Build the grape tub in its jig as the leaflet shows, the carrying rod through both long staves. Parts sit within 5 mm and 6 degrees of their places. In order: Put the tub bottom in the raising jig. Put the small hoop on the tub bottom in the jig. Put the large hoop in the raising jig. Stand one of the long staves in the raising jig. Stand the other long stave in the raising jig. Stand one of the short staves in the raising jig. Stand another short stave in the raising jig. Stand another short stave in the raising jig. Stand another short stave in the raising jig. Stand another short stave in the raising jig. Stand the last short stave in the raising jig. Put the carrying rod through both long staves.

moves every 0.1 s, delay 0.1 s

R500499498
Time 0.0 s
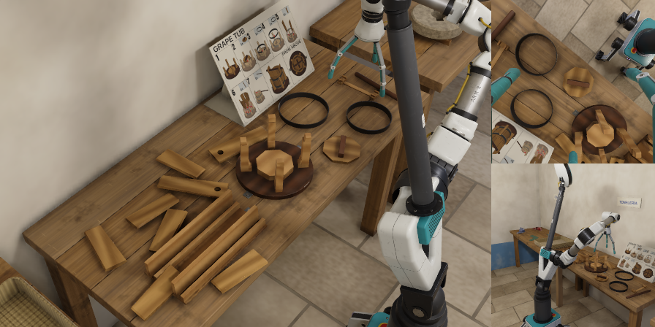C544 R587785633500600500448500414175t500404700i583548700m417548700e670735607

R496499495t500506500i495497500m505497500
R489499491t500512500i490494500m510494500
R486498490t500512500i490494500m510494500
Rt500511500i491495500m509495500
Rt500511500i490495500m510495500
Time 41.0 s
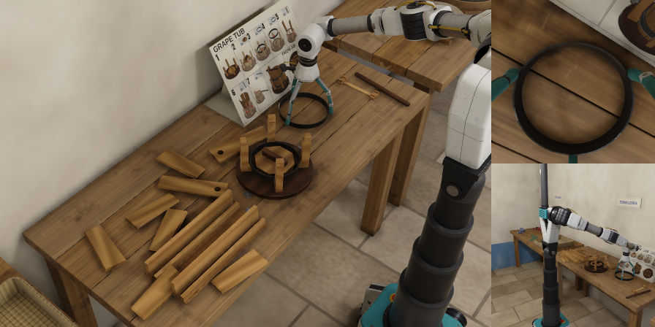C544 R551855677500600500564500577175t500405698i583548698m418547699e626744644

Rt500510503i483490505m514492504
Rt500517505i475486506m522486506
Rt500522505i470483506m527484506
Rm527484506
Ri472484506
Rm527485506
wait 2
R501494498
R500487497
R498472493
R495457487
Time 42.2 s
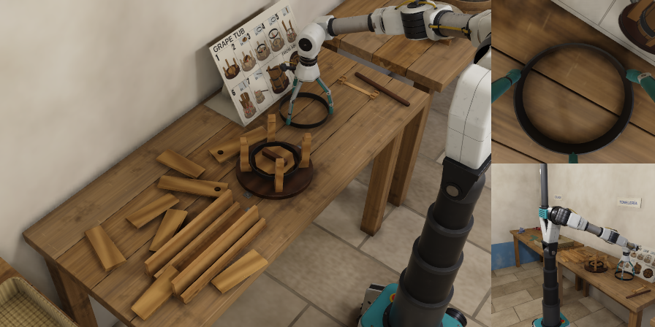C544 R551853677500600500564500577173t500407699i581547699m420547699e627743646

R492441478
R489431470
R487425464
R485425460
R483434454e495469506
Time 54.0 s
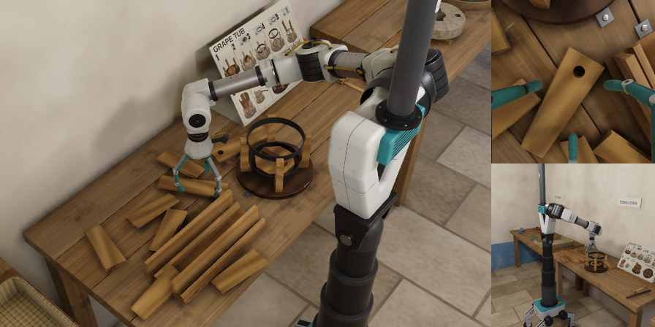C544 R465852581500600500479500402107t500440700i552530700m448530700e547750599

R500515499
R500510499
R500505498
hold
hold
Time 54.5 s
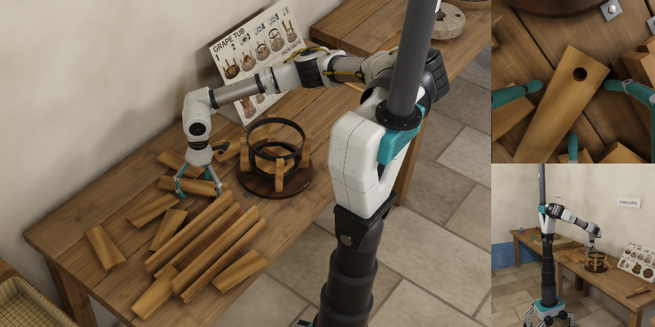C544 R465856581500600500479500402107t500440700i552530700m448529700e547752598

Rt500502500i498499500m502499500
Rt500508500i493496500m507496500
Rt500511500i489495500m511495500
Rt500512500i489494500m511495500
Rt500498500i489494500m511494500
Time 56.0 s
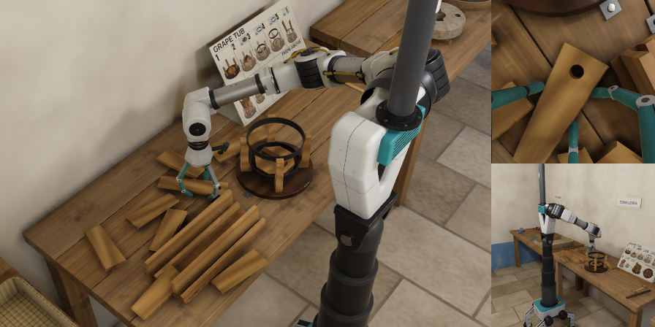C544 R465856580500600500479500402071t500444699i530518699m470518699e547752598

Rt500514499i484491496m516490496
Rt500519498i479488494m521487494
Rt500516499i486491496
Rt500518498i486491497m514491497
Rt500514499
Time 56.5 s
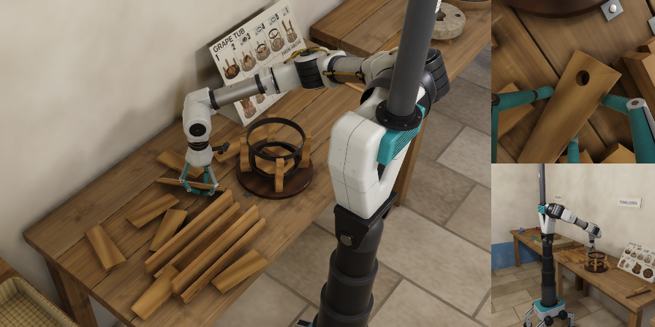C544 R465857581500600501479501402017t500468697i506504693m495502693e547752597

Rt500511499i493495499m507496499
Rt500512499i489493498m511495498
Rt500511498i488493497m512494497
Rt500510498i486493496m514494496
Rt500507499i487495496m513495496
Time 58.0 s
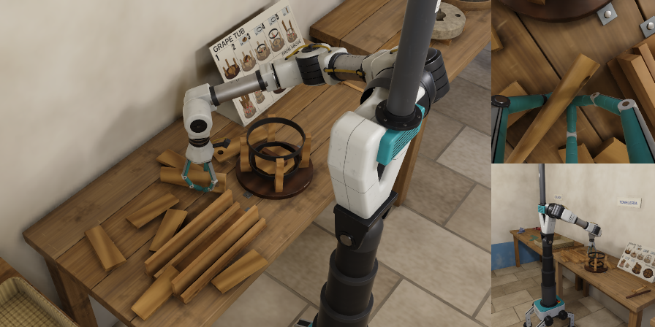C544 R466851581500600500479500402015t500474697i508502697m493501697e548750600

R503492498t500490502i518512502m485511502
R504496497t500491502i513509502m487510502
R505498498t500497501
R505499498i500501501
Rt500501500
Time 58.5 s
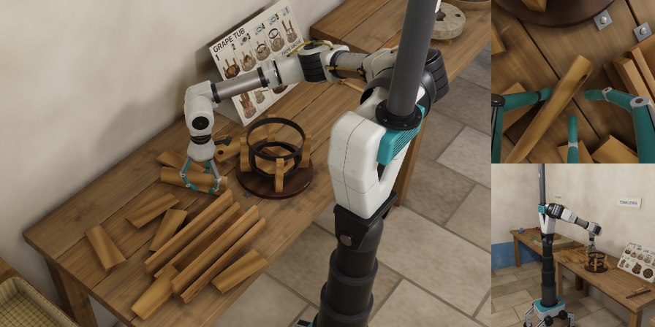C544 R467850580500600500479500402045t500464699i523513699m478512699e550749601

Rt500501500
hold
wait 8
R500500497500503500500i499500500
R501502495500505500500t500506500i498499500m502500500
R501504493500508500500t500512500
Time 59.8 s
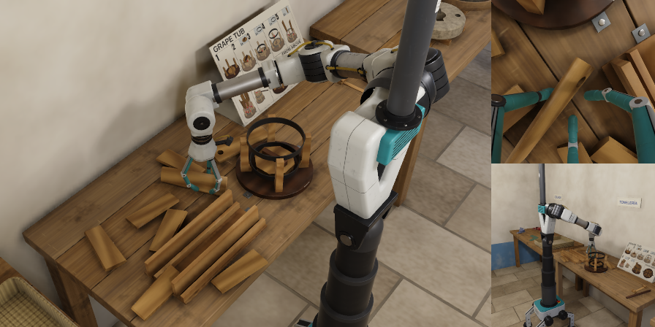C544 R468851579500600500475500403040t500469699i521512699m479512699e550749601

R501504493500508500500t500502500i496497499m503498500
R501503494500506500500t500504498i489494497m510494497
Rt500509497i485491495m515491495
Rt500513497i486492495m515492495
R500499498500501500500t500506499i492496498m507496499
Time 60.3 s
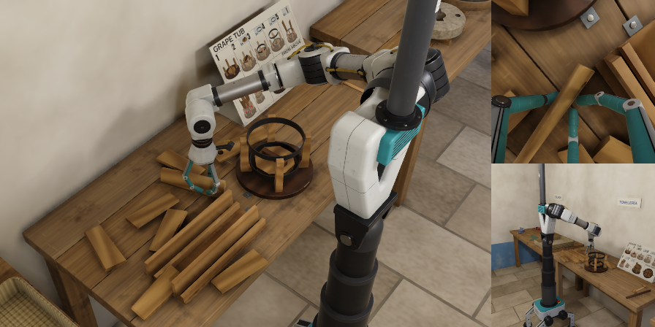C544 R468852578500600500469500405010t500480697i506505695m495504694e550750600

Rt500507499i493494498m506496499
Ri493494498m506496498
Rt500510498i491493497m508494497
Ri490493497m509494498
R501500499t500510498
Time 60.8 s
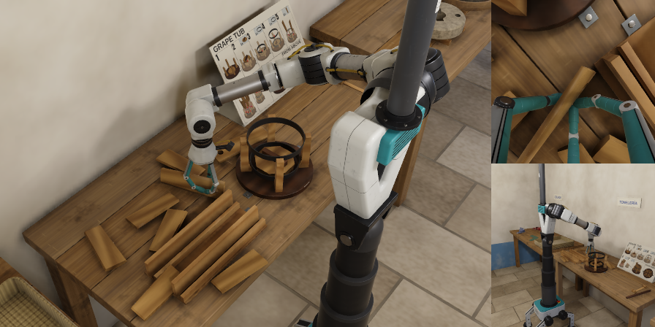C544 R468852578500600500469500405008t500481698i504505696m495504696e550750600

Rt500510497i490492496
Rt500511497m510493496
Ri489492496
R500499500t500508498i493494497m507495497
R500496500t500506499i495495498m505496498
R499490500501500501500t500505499i497496499m503497499
R497482500501500502500t500504500i498497500m502498500
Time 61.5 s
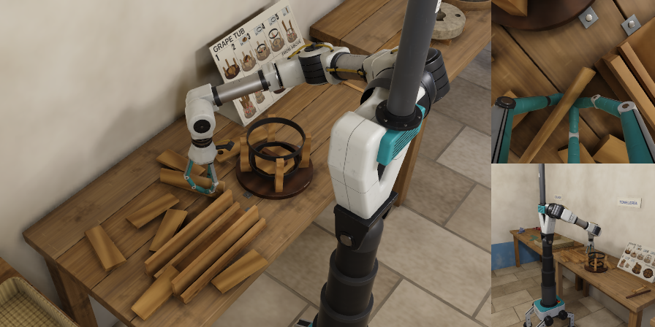C544 R468851578500600500469500405008t500481698i505505697m495504697e550750601

R494474501501500503500t500503500i499497500m501498500
R491468502501500503500
R486464503501500503500t500502499i499498499m500499500
R482461504501500503500i500498499
R476458507501500504500t500504499i498497499m502498500
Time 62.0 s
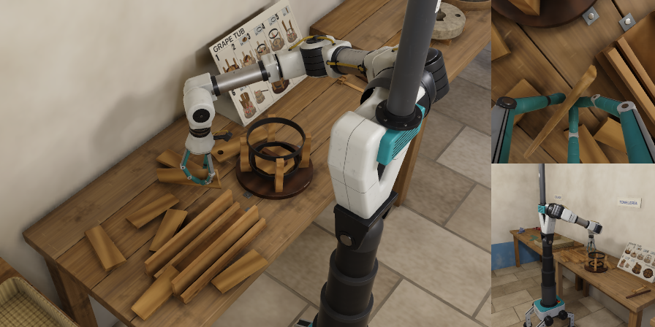C544 R464839580496600501469500405010t500480699i506505698m494504698e550745604

R470458509501500504500
R464460511502500504500i498498499
R460464512502500503500
R458467512502500504500i498498500m501499499
R459472512502500504500
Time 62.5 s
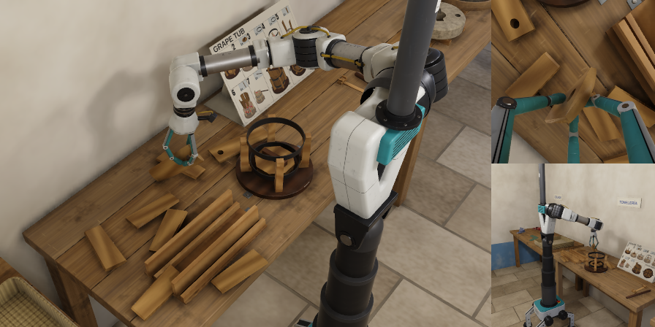C544 R447823585490599503469500405010t500481699i505505698m494505699e542737602

R464475511502500504500
R473476508502500504500i499498499m502498499
R482477504
R491481502501500503500
R497486500
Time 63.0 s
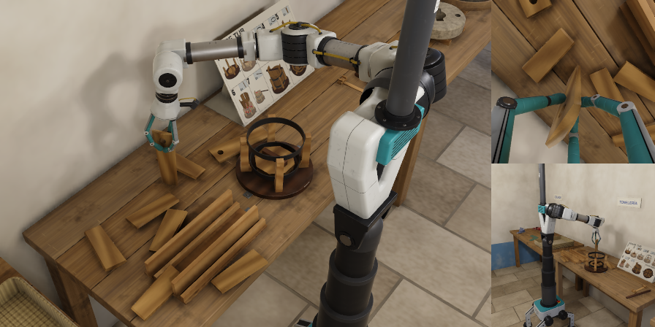C544 R438815588486599505469500405010t500481699i505505698m494505698e536732599

hold
hold
hold
Ri498499499
hold
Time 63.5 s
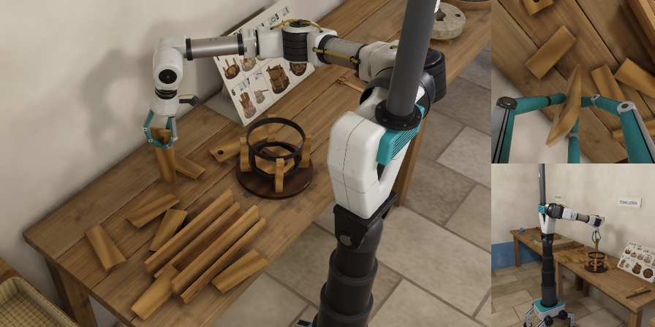C544 R438813589485599505469500405010t500481699i505505698m494505698e536732599

Rt500505499i496498499m504497499
Rt500511496i489494495m511493495
R500497498t500517494i481489491m519488491
R500490498t500518493i480488490m521487489
R501480499500499500500t500517494i481486490
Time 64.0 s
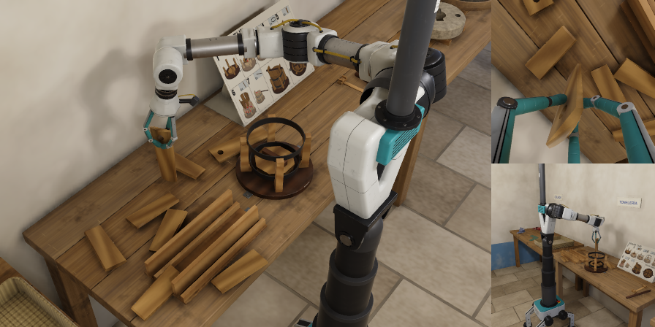C544 R437812589485599505469500405006t500484697i503505698m495505698e536731600

R508465502500494500500
R518453506501486500500
R534448513501473500500
R549449518501461499500
R562453523502451499500
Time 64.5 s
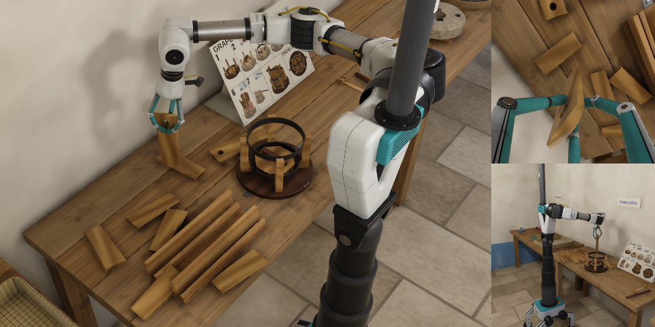C544 R449794593484599501500501400006t500484697i503505698m495505698e546724608

R569456526502445499500
R572458527502441499500
R573459527502440499500
R573461527502440500500
R572464527501441500500i481488490
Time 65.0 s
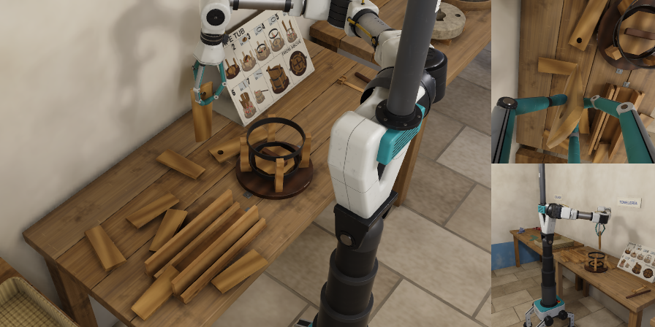C544 R475779603486599493567504426006t500484697i503505698m495505698e572717621

R572471527501442500500e563485512
R572479527501442500500i481486490
R574487527501442501500
R577493528501442501500
R579497529501441501500
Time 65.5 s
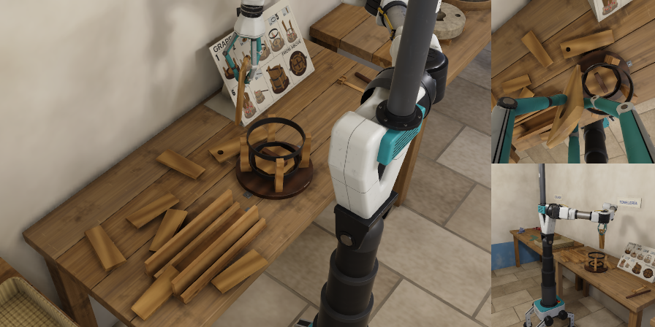C544 R505771615493599487600507497006t500484697i503505698m495505698e598713624

R579498529500441501500
R575498528500443502500
R570498525500447501500
R556499519500458501500
R540498513500469500500
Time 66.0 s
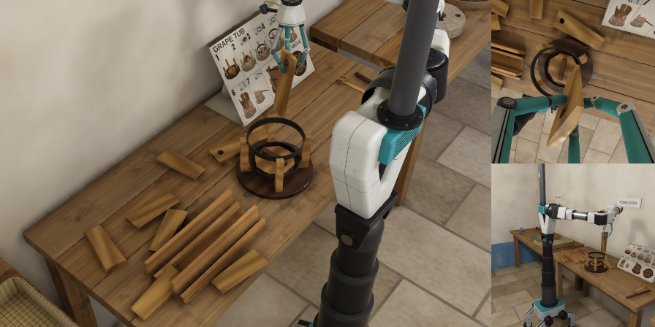C544 R536771626502599485574509567006t500484698i503505698m495505698e621711621

R522498506500482500500i481487490
hold
hold
hold
hold
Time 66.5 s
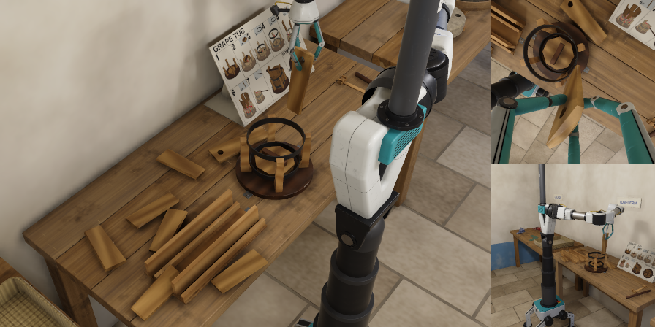C544 R541771628504599485562509578006t500484697i503505698m495505698e625711620

R498503496500499499500
R495507494499498498500
R492513490499497498500
R489518487499496498500
R490523487
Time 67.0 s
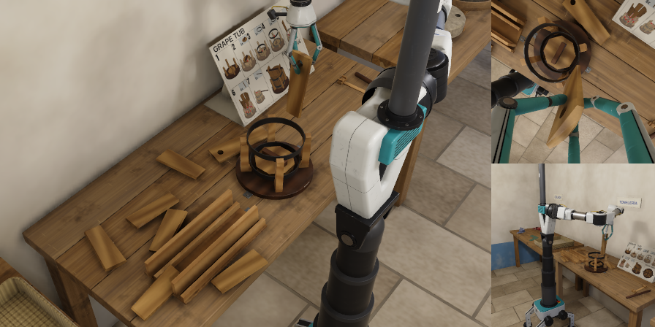C544 R539775626506599485560508579006t500484697i503505698m495505698e622712621

R492528489
R495534492e500508499
R497540494e501507499
R498544495500500501500e500509499
R499545496
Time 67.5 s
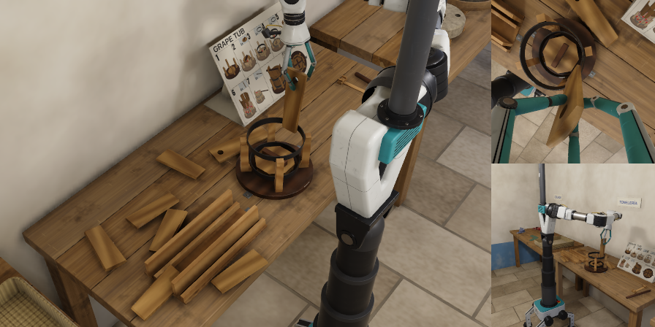C544 R537790623507598484559508580006t500484697i503505698m495505698e619716621

R499539496
R500529497
R500517497500500501500i481486490m521488490
hold
hold
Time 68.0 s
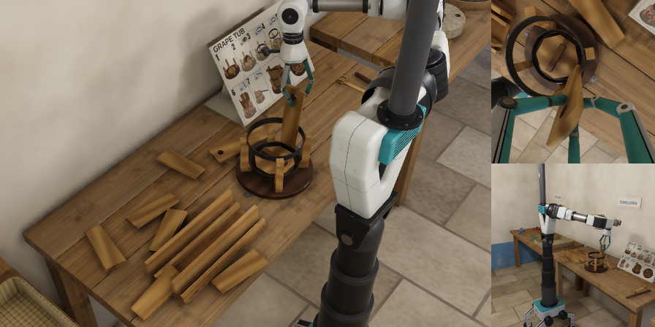C544 R537802622507598484559509580006t500484697i503505698m495505698e619719621

Rt500518494m520487490
hold
hold
R500499498
R499502498500501499500
R499504498
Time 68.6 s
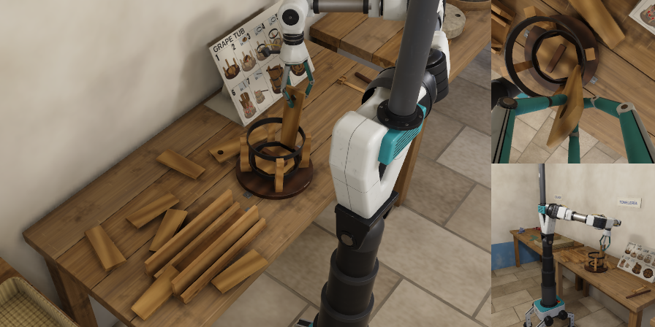C544 R537802622506599484559509580006t500484698i503505698m495505698e619719621

R499505498500502499500
R500505498
R500504498
R500503497501500499500
R499501497502500499500
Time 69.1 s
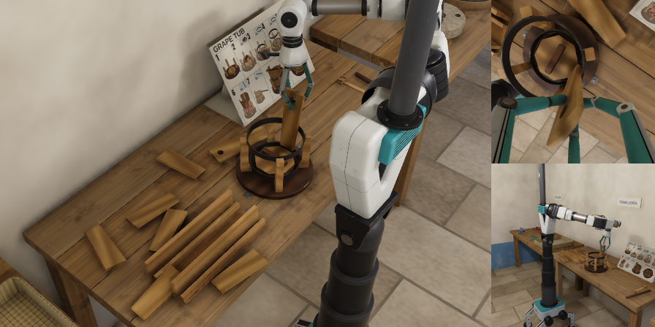C544 R536804622507598484561509579006t500484698i503505698m495505698e618720621

R498500496503500498500
R498498496503500498500
R498499496503500498500
R499501497
R500503498500500500500
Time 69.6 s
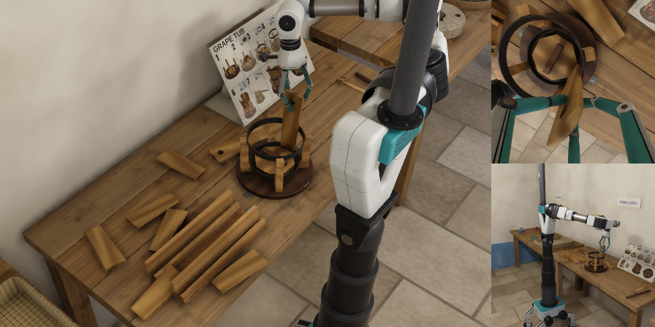C544 R536805622509599487561504579006t500484698i503505698m495505698e616721621

R501504499499500501500
R502505500498500501500
R502506500497500502500
R501506500
R501506500
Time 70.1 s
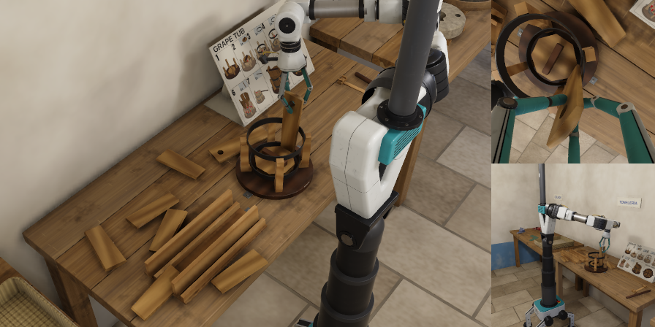C544 R536808622508599485561507579006t500484698i503505698m495505698e617722621

R500506499
R500506498
R500506498
R500506498
R500506498
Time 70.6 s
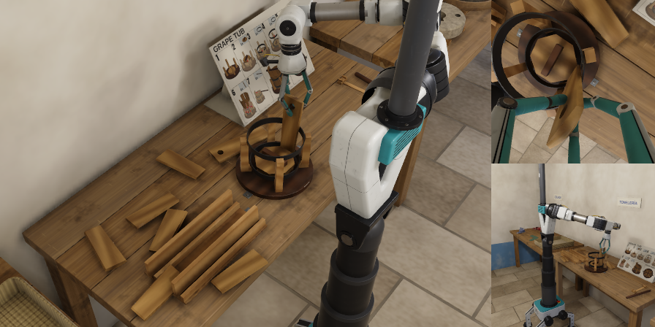C544 R536811622508598484561508579006t500484698i503505698m495505698e617723621

R500506498
R500506498
R500505498
R500504498
hold
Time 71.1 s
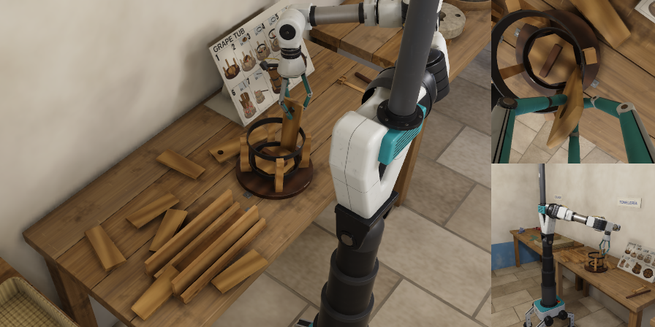C544 R536814622508598484561508579006t500484697i503505698m495505698e617724621

hold
Rt500514495i486490493m515490493
Rt500505499i495496498m505497498
Rt500499500i501500500m499500500
Rt500499500i501500500m499500500
Rt500499500i502501500m499501500
Rt500498500i502501500m499501500
Rt500494500i507503500m493503500
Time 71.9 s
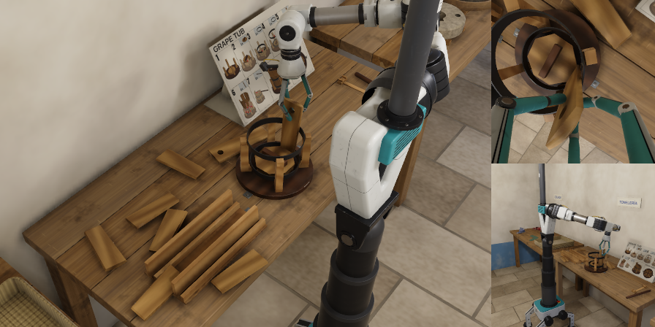C544 R536814622508598484561508579012t500481698i506507698m493506698e617724621

Rt500491501i513505501m488505501
Rt500494501i512504501
Rt500499501m494503501
R500497499t500502500m497501500
R500493499t500503501
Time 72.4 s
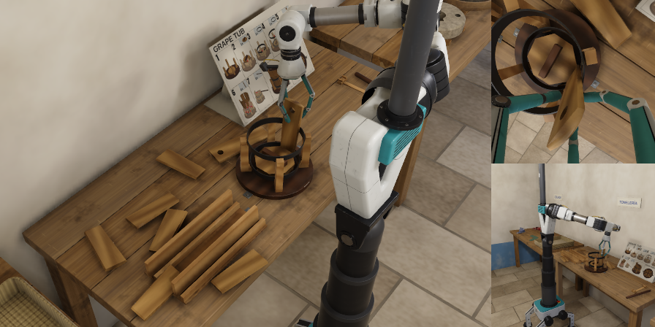C544 R536814622508598484561508579034t500474699i519512699m481512700e617724621

R499485500
R499472500
R496461501t500498499i504502500m497502500
R488456503501496500500t500492499i509505500m492504500
R476459504501491501500t500487500i512507500m488507500
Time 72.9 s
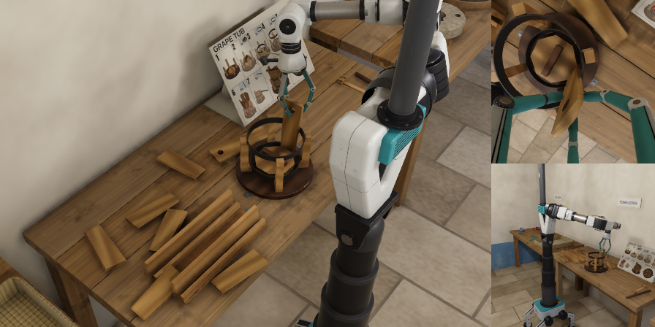C544 R535804623507599485560508580042t500472699i524514699m476514699e617721621

R457469506502483501500t500484500i514508500m486508500
R440480507503476502500t500483500i515508500m485509500
R426490507503470502500t500483500i515508500m485509500
R420498507503467503500t500484500i515508500m485508500e423502500
R424511506504466503500t500489500i510506500m490506500e428504495
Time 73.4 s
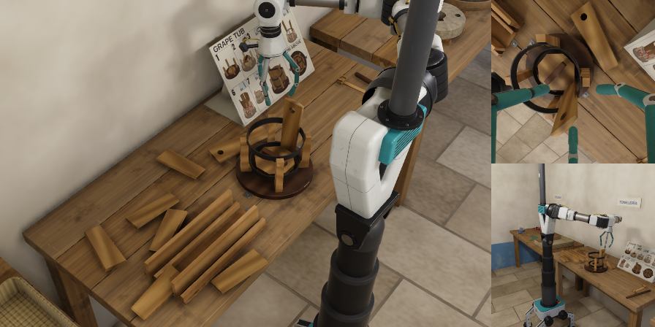C544 R515796626509599489535507593092t500447699i545526699m455526700e593721623

R434524505504465504500e438506492
R449544504504465505500e453516490
R462560504503465505500
R472573502502465506500
R477579502502466506500
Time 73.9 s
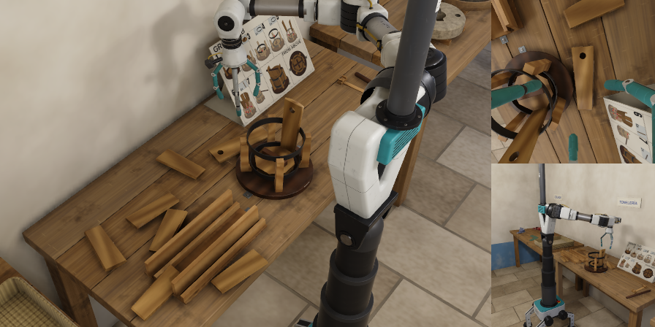C544 R490814629507600497482504598108t500439699i552530699m448531700e572727619

R480578501501467506500
R482573501501469505500
R486558500501475504500
R490541500501482503500
R495523499
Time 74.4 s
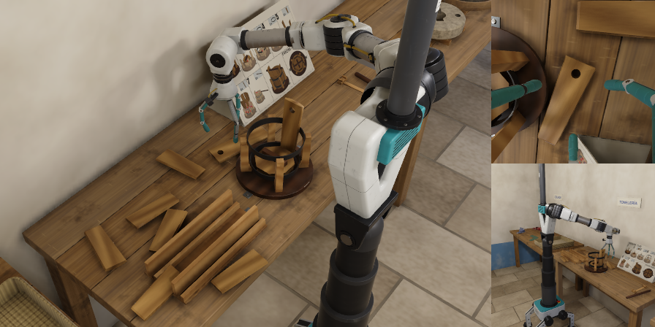C544 R482842631502600499445502584108t500439699i552530699m448531700e564740613

R499510499501495502500
hold
hold
hold
hold
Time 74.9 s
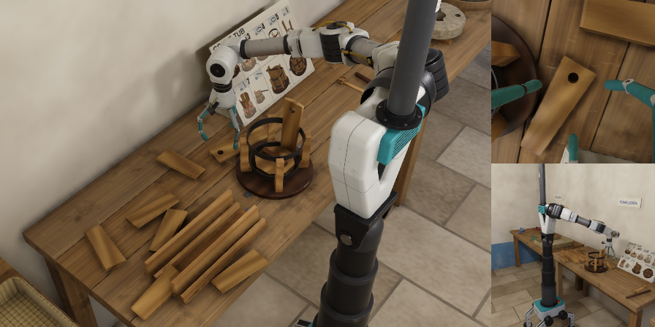C544 R482844631500600500441500581108t500439699i552530699m448531700e564741612

R500504498
R500511499
R500519499
R500524499
R501525499
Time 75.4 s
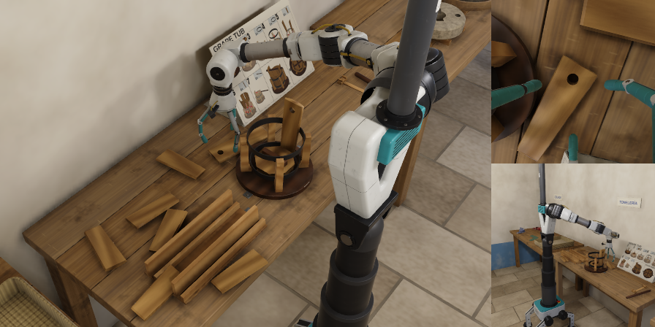C544 R482851631500600499442501581108t500439699i552530699m448531700e562744610

R500522498
R500516499
R501510498
hold
hold
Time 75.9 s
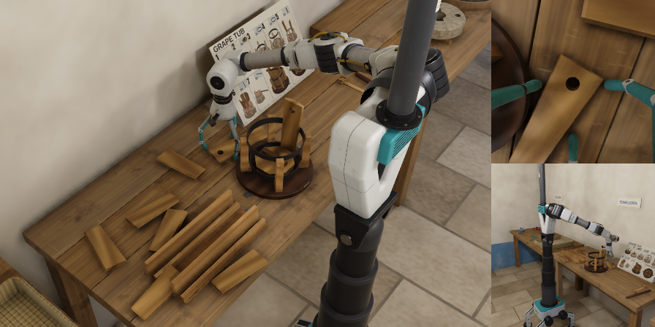C544 R482856631500600500442500581109t500439699i552530699m447530699e560747608

Ri501500500
Rt500503500i497498500m503498500
Rt500509500i492495500m508496500
Rt500512500i489494500m511494500
Rt500512500i489494500m511494500
